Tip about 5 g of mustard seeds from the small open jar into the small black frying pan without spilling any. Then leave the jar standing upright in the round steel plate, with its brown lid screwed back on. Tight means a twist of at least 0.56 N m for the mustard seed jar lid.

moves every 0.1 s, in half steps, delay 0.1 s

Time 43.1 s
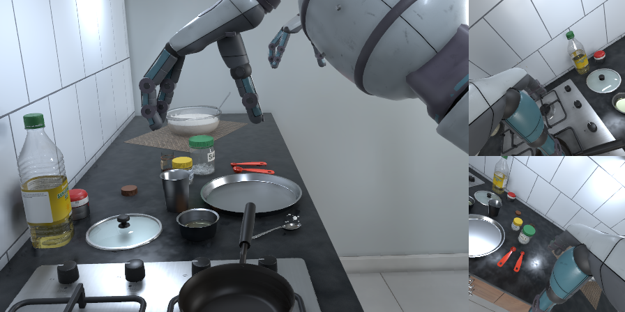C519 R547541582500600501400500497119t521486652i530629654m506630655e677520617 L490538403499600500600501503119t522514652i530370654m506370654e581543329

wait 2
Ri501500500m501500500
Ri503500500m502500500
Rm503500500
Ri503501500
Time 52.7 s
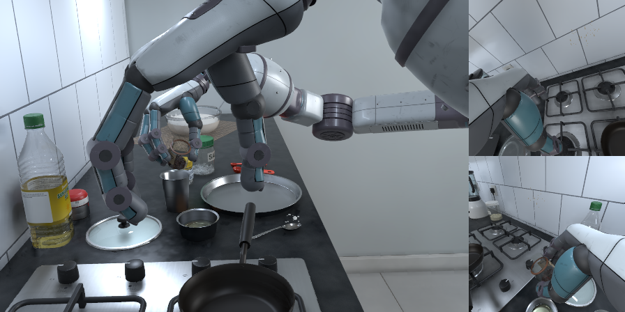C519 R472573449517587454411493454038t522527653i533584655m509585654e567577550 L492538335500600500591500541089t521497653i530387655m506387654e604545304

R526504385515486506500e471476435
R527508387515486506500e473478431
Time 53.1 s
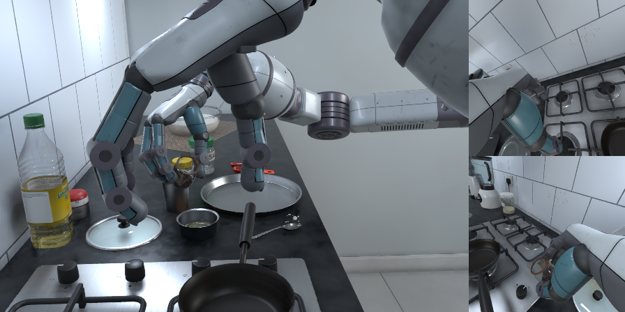C519 R478574427517592465416495445038t522527653i533584655m509585654e561572536 L492538335500600500591500541089t521497653i530387655m506387654e604545304

R526512385515488506500e478478418
R526512387515488506500e480478413
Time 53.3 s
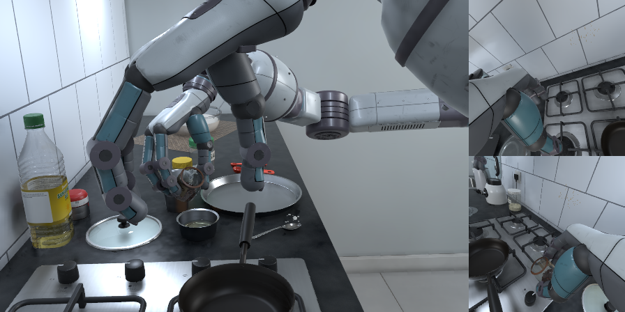C519 R480575418517594469418496442038t522527653i533584655m509585654e559570528 L492538335500600500591500541089t521497653i530387655m506387654e604545304

R525514388515488506500e484474414
R526512393515488506500e488476413
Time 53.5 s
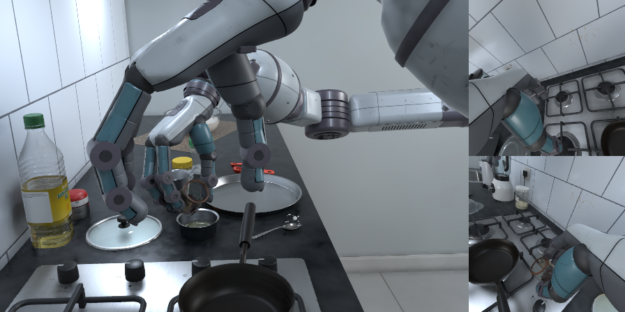C519 R483577404516596477422498438038t522527653i533584655m509585654e557567519 L492538335500600500591500541089t521497653i530387655m506387654e604545304

R523510411513490506500e493482425
R515508436509494505500e496486444
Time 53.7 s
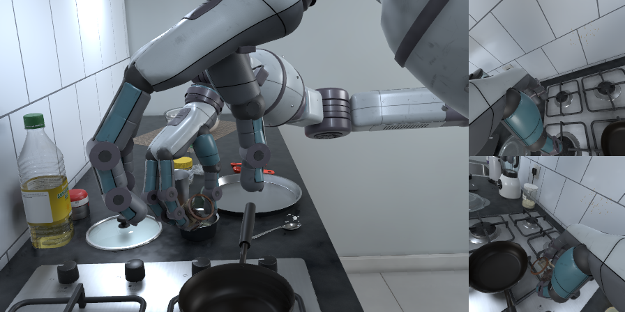C519 R485578394515597482424500435038t522527653i534584655m509585654e556565510 L492538335500600500591500541089t521497653i530387655m506387654e604545304

R508504465503496503500
hold
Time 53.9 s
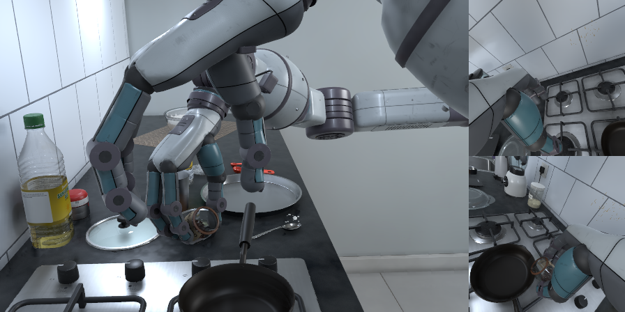C519 R486579391514598484425500434038t522527653i533584655m509585654e556564506 L492539335500600500591500541089t521497653i530387655m506387654e604545304

R501500498
L499500502
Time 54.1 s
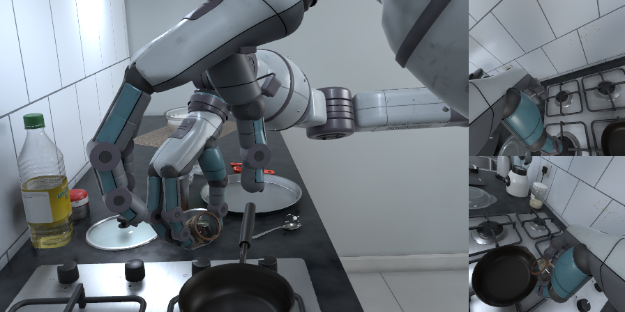C519 R486579390514598484425500433038t522527653i533584655m509585654e556564506 L492538335500600500591500541089t521497653i530387655m506387654e604545304

hold
R500500500
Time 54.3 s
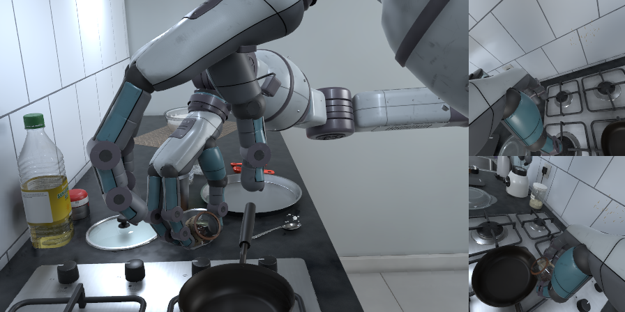C519 R486579390514598484425500433038t522527653i533584655m509585654e556564506 L492538335500600500591500541089t521497653i530387655m506387654e604545304

L500500500
hold
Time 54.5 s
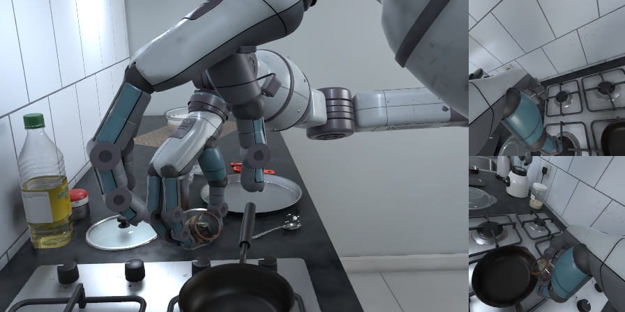C519 R486579390514598484425500433038t522527653i533584655m509585654e556564506 L492538335500600500591500541089t521497653i530387655m506387654e604545304

R500500500502500501500
R501500498505500504500
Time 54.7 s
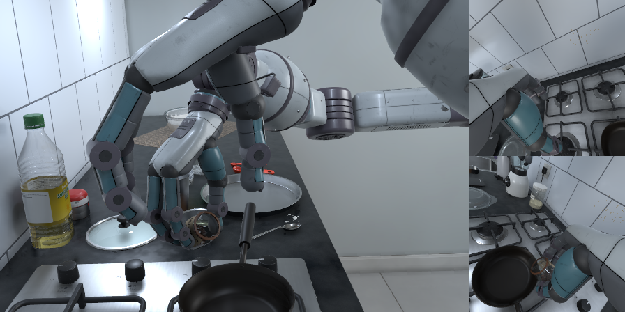C519 R486579390514598484425500433038t522527653i533584655m509585654e556564506 L492538335500600500591500541089t521497653i530387655m506387654e604545304

R503502497512500510500
R504506495518500516500
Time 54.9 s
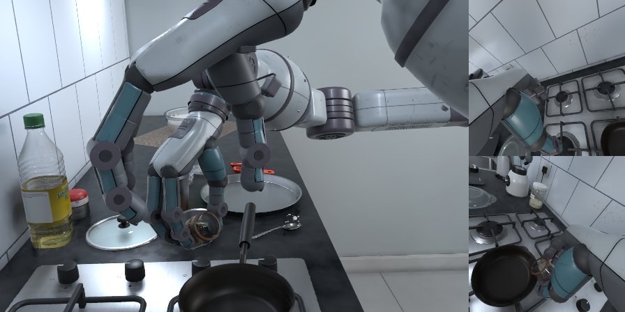C519 R486579390511599488425500433038t522527653i533584655m509585654e556563506 L492538335500600500591500541089t521497653i530387655m506387654e604545304

R504508495523500521500
R504512493526500524500
